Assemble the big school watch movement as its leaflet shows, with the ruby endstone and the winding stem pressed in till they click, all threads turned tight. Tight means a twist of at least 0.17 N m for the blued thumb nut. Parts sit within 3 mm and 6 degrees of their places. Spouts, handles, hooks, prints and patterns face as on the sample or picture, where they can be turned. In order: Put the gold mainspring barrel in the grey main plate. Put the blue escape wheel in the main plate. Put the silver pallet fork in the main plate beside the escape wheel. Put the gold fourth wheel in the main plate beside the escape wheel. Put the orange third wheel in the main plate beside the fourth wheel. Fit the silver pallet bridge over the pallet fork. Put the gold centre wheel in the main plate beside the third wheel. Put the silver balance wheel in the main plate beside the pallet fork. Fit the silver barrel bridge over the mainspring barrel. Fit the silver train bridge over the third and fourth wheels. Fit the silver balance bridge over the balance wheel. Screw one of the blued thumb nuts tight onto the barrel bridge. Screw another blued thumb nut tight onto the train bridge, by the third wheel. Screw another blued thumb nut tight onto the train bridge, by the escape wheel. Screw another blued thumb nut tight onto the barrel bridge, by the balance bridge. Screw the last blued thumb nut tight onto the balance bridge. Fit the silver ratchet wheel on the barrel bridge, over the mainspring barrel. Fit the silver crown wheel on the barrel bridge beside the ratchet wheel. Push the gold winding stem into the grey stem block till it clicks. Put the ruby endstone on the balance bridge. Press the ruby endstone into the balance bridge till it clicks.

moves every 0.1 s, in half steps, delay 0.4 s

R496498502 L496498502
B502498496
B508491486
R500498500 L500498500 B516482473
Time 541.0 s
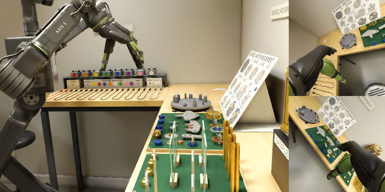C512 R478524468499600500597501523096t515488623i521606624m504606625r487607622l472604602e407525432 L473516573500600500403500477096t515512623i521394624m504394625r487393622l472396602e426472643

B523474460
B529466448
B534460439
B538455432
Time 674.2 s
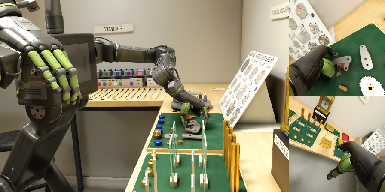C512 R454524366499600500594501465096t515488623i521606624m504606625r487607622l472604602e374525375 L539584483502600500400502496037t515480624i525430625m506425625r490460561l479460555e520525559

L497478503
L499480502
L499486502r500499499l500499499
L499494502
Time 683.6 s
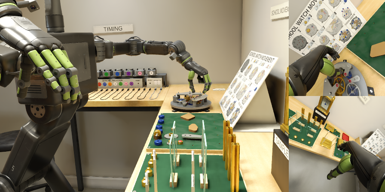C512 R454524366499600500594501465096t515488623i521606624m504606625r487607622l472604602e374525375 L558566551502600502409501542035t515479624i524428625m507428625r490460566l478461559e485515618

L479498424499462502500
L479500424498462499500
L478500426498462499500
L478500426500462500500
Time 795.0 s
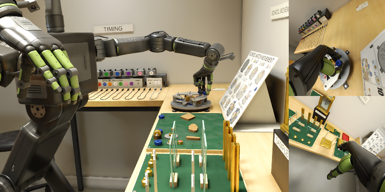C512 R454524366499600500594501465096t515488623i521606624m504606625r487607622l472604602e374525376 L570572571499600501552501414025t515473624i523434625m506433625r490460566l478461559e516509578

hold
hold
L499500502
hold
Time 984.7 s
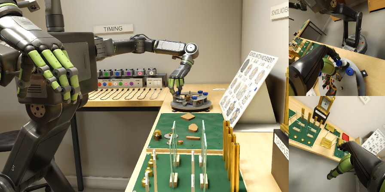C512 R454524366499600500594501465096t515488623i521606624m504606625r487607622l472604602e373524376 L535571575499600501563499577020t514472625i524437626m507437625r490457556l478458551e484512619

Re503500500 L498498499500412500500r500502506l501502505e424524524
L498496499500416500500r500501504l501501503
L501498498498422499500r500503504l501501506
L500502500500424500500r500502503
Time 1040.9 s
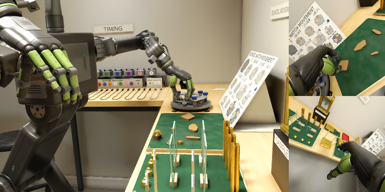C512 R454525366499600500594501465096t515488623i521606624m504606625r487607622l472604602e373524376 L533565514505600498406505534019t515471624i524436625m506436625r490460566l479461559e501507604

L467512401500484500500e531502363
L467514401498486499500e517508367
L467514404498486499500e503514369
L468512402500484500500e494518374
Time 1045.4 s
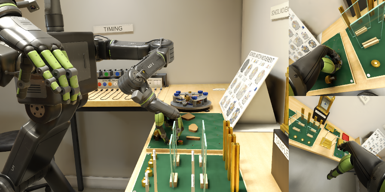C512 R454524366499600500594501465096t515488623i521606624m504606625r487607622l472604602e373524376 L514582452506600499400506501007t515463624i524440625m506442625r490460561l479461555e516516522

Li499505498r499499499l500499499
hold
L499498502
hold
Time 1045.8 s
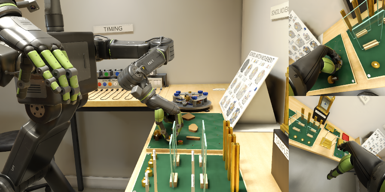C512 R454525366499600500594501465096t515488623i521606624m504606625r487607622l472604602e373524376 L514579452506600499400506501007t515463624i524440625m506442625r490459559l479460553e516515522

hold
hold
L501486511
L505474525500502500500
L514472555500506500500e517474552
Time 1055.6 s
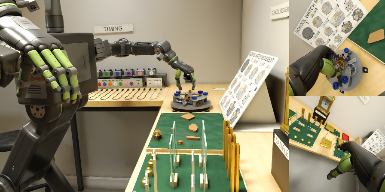C512 R453524366499600500594501465096t515488623i521606624m504606625r487607622l472604602e373524376 L544564561507599510407503537024t515479625i515423626m506457575r490460566l479461559e470515625

L464498401510492498500t500498499i500504499m500500499r500499500l501500500
L463502400508494499500t500496499i500505499m500500499r500500499l500500499
L463502400508494499500t500503501i500497501m500500502r500500501l500500501
L461504402511494499500t500503501l500500501e586478362
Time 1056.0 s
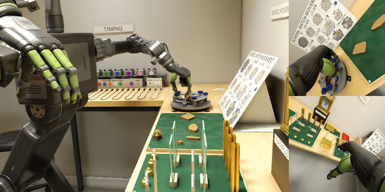C512 R454524366499600500594501465096t515488623i521606624m504606625r487607622l472604602e373524376 L536564539508598518406502533017t515475624i516431625m506457573r490460566l479461559e491509613

L460504403511494499500i499496501e570480356
L458506402510494498500e554488351
L457508404508494499500e536492351
L454508404508494499500e520492349
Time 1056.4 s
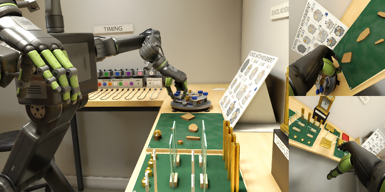C512 R454524366499600500594501465096t515488623i521606624m504606625r487607622l472604602e373524376 L529564520509597524404502529015t515474624i516432625m506457573r490460565l478461559e507505595

L455510407510494498500e504498352
L455512407510496498500e492510360
L454512404508496499500e482518370
L455512407507494498500e471518376
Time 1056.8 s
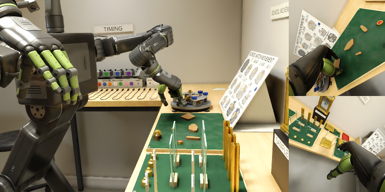C512 R454525365499600500594501465096t515488623i521606624m504606625r487607622l472604602e373524376 L520566498508595531403500524018t515476624i515429626m506457574r490460566l479461560e519502563

L460512419507496498500e464514391
L467514432507496498500e467528414
L480520461e481540451
L493522487e492536481
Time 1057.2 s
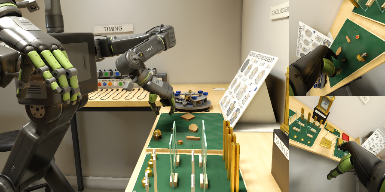C512 R454525366499600500594501465096t515488623i521606624m504606625r487607622l472604602e373524376 L510569477508592539402500520018t515476624i515429626m506457574r490460566l479461560e519503533

L499514502e500524497
L499504504e498510496
hold
hold
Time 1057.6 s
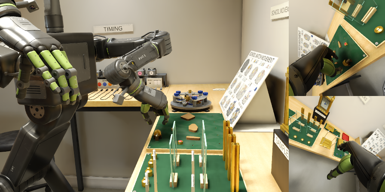C512 R453524365499600500594501465096t515488623i521606624m504606625r487607622l472604602e373524376 L504573464508590543402500518018t515476624i515429626m506457574r490460566l479461560e512509515

hold
hold
L499498504
L499498507
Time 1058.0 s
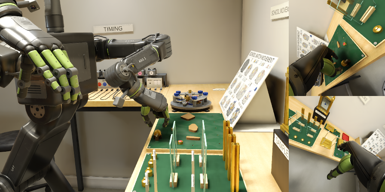C512 R454524366499600500594501465096t515488623i521606624m504606625r487607622l472604602e373524376 L504574465508590542402501518018t515476624i515429626m506457574r490460566l479461560e512512515

hold
hold
L499498502
hold
L499502502
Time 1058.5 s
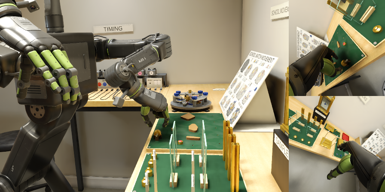C512 R454525366499600500594501465096t515488623i521606624m504606625r487607622l472604602e373524376 L504574465508590542402501518018t515476624i515429626m506457574r490460566l479461560e513512515

L499512504e500516497
L499520504e498536499
L499526504e500542503
L500526503e499536502
L500520503e499526502
L500508503e497514497
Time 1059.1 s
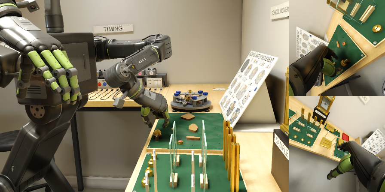C512 R454525366499600500594501465096t515488623i521606624m504606625r487607622l472604602e373524376 L504576465508590542402501518018t515476624i515429626m506457574r490460566l479461560e513516515

hold
L497500503
hold
hold
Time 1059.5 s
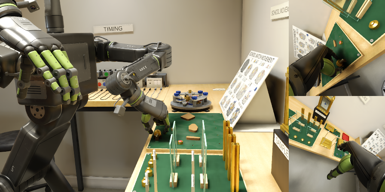C512 R454524366499600500594501465096t515488623i521606624m504606625r487607622l472604602e373524376 L505581465508590542402500518018t515476624i515429626m506457574r490460566l479461560e513521516

hold
Lt500495500i500506500
hold
Lt500495500i500506500
Lt500496500i501506500
Lt500501500i501506500
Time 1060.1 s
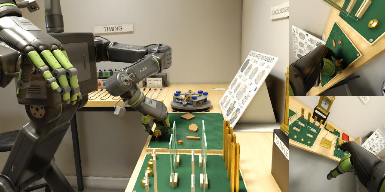C512 R454525366499600500594501465096t515488623i521606624m504606625r487607622l472604602e373524376 L505582465508590542402501518018t515476624i515429626m506457574r490460566l479461560e513522516

Lt500499500i500503499
Lt501485496i502516495m500500498r500500499l500500499
Lt503470489i505528487m500500497r500500497l501500497
Lt504462482i507536481m500500497
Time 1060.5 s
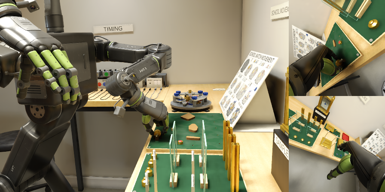C512 R454525366499600500594501465096t515488623i521606624m504606625r487607622l472604602e373524376 L505582465508590542402501518011t515472624i515435626m506457574r490460566l479461560e513522516

Lt504466485i507532484m500500497r500500497l501499497
Lt503473490i505526489m500500497r500500497l501500497
L499492502t502482494i503519493m500500497l500500498
L499486502t502483495i503518494m500500497r500500497l500500498
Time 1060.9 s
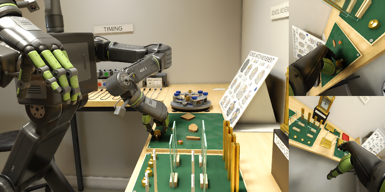C512 R454524366499600500594501465096t515488623i521606624m504606625r487607622l472604602e373524376 L505582465508590542402501518007t515470624i515439625m506456572r490460564l479461558e513521516

L497482503m500500497l500500498e501482498
L499482504m500500497r500499497l500499498e501480498
L500480503e500484497
L500482503t502481494m500500497l500499499e500484497
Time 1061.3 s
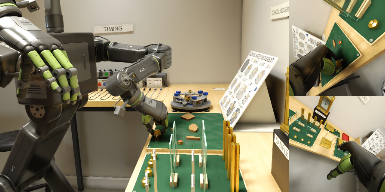C512 R454524366499600500594501465096t515488623i521606624m504606625r487607622l472604602e373524376 L505581465508590542402501518007t515470624i515438625m506456569r490460561l479461555e513521516

Li503517494r499499498l500499499
L499496502
Lm500499499l500499499
Lr500498499
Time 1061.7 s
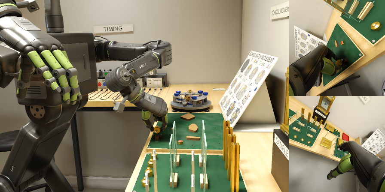C512 R454524366499600500594501465096t515488623i521606624m504606625r487607622l472604602e373524376 L504578465508590542402500518008t515471624i515439626m507456566r490459558l479460553e513518516

L499496504
L503486513e503480505
L508476525500500503500e507456516
L521476553501500506500e516434541
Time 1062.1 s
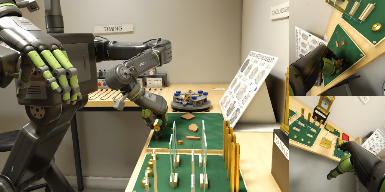C512 R454524366499600500594501465096t515488623i521606624m504606625r487607622l472604602e373524375 L505577465508590542402501518008t515470624i516438626m507456563r490458556l478459551e513517516

L533480583501500508500e523434573
L539480598501498508500t502480493i503519492e527456597
L542480604502498510500t502481494i503518493e524476610
L542482604502500510500t503478492i504521492e516484613
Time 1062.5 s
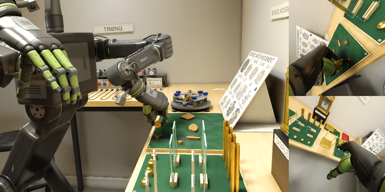C512 R454524366499600500594501465096t515488623i521606624m504606625r487607622l472604602e373524376 L506574469507590542402499518009t515470624i516438626m507455563r490457556l478458551e514512518

L541482602502500510500t503474490i504525490e506484616
L540480600502500510500t504470488i505528487e497484618
L541482602502500510500t505468487i502532484e487490621
L542484604501500508500t508466484i500535480e477496620
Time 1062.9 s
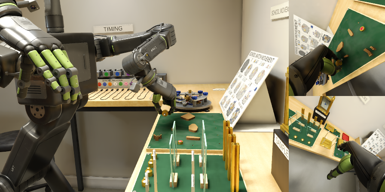C512 R454524366499600500594501465096t515488623i521606624m504606625r487607622l472604602e373524375 L515570490501590544402492517008t515470624i516438625m507455563r490457556l478458551e519502538

L542486604501500508500t509463482i506536480e468500616
L542488601502500510500i507535481e462504608
L543490602502500510500e454504602
L543490602502500510500
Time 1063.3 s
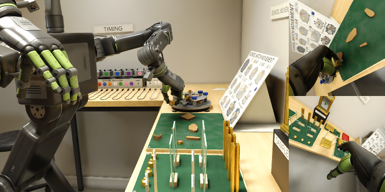C512 R454524366499600500594501465096t515488623i521606624m504606625r487607622l472604602e373524376 L525566514494589545403485517008t514470624i516439625m507455563r490457556l478458551e517499571

L543492602502500510500
L543494602502500510500
L545496603501500508500
L543496602501500508500
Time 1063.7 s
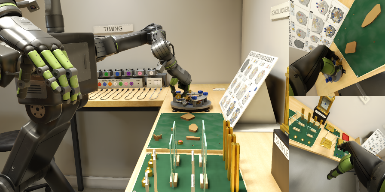C512 R454524366499600500594501465096t515488623i521606624m504606625r487607622l472604602e373524376 L533564534488588546404478517007t517469624i516439625m507455563r490457556l478458551e510499589

L543498602504500508500t503463483
L545500601504502508500e462506534
L545500601502502510500
L545498601502500510500
